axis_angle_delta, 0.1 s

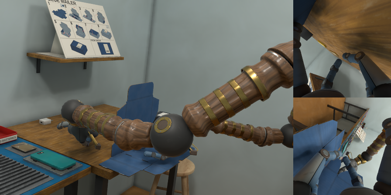R 595 116 861, 46 82 -34, 49 9 87, 10, tips 0 -14 179, 140 0 161, 0 15 179, -137 -2 162. L 863 114 853, 31 -78 -55, -19 52 -83, 10, tips 0 15 179, 138 -2 163, 0 -15 179, -140 0 161. Base. Camera 78 1113 1309, 47 -86 -21, -86 -50 11

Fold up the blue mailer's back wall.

right position: -0.1 0.3 -0.4; rotation: 0.64 0.69 0.33 3.0; thumb: 0.0 0.0 0.0; index: 0.0 0.0 0.0; middle: 0.0 0.0 0.0; ring: -0.3 0.0 -0.2
left position: -0.9 -0.2 -0.5; rotation: -0.26 0.97 0.03 0.5; gripper: 1.0; index: 0.7 -0.7 -0.6; middle: 0.0 0.0 0.0; ring: 0.0 0.0 0.0
base: 0.0 0.0 0.0
